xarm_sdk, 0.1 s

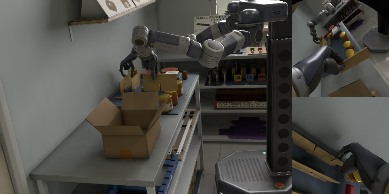R 747 -216 78, 1 0 -100, 98 -17 1, 28, tips 15 25 124, 24 68 125, 7 68 125, -10 40 66, -22 39 60. L 533 350 220, 0 0 -100, 13 99 0, 0, tips 15 -38 124, 24 -51 126, 7 -51 125, -10 -43 55, -22 -42 50. Base. Camera 390 1889 668, 12 -94 -33, -99 -8 -11
right.set_servo_cartesian([747.3, -216.3, 77.8, 179.7, -0.2, 80.1])
right.set_gripper_position(250)
right.move_thumb(15.3, 25.1, 124.1)
right.move_index(24.2, 68.3, 125.3)
right.move_middle(6.6, 68.4, 125.0)
right.move_ring(-9.8, 40.1, 66.0)
right.move_little(-21.7, 39.3, 59.7)
left.set_servo_cartesian([533.5, 349.8, 220.4, 180.0, 0.0, 172.8])
left.set_gripper_position(0)
left.move_thumb(15.4, -38.3, 123.9)
left.move_index(24.0, -50.7, 125.7)
left.move_middle(7.1, -50.8, 125.3)
left.move_ring(-10.4, -43.2, 55.5)
left.move_little(-22.0, -41.9, 50.5)
base.move(0.0, 0.0, 0.0)

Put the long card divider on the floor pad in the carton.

right.set_servo_cartesian([747.2, -216.6, 77.7, 179.7, -0.2, 80.1])
right.set_gripper_position(177)
right.move_thumb(15.3, 29.1, 124.1)
right.move_index(24.2, 63.3, 125.3)
right.move_middle(6.6, 64.4, 125.0)
right.move_ring(-9.8, 40.1, 66.1)
right.move_little(-21.5, 39.3, 59.8)
left.set_servo_cartesian([533.5, 349.9, 220.4, 180.0, 0.0, 172.8])
left.move_thumb(17.2, -59.0, 115.1)
left.move_index(20.7, -40.2, 121.0)
left.move_middle(5.1, -40.4, 119.7)
left.move_ring(-10.6, -43.5, 55.3)
left.move_little(-21.6, -41.8, 50.4)
